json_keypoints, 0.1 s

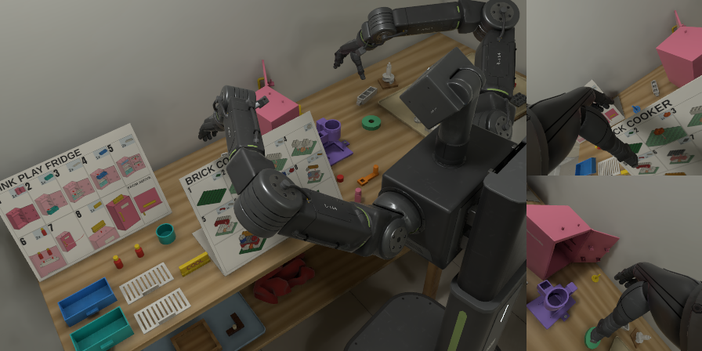R 511 -225 291, 0 0 -100, 100 0 0, 81, tips 13 -10 103, 18 89 104, 3 90 105, -11 90 102, -24 88 86. L 506 259 341, 0 0 -100, -100 0 0, 81, tips 13 10 103, 18 -89 104, 3 -90 105, -11 -90 102, -24 -88 86. Base. Camera -322 793 1178, 56 -43 -70, -69 -72 -10
{"right": {"points": [511.2, -224.9, 411.3, 460.8, -224.7, 291.4, 561.4, -224.6, 291.3], "thumb": [12.5, -10.3, 103.3], "index": [17.8, 89.0, 104.3], "middle": [3.3, 89.6, 105.3], "ring": [-10.6, 89.9, 102.2], "little": [-23.7, 87.8, 85.8]}, "left": {"points": [506.2, 258.4, 461.1, 455.8, 258.6, 341.1, 556.4, 258.7, 341.0], "thumb": [12.6, 10.3, 103.3], "index": [17.8, -89.0, 104.3], "middle": [3.4, -89.5, 105.2], "ring": [-10.6, -90.1, 102.1], "little": [-23.7, -87.9, 85.7]}, "base": [0.0, 0.0, 0.000]}

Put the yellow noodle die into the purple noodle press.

{"right": {"points": [512.0, -224.5, 410.9, 461.6, -224.4, 291.0, 562.2, -224.4, 290.8]}, "left": {"points": [507.5, 258.7, 460.4, 457.0, 258.8, 340.4, 557.6, 258.9, 340.3]}, "base": [-2.7, -17.2, 0.058]}
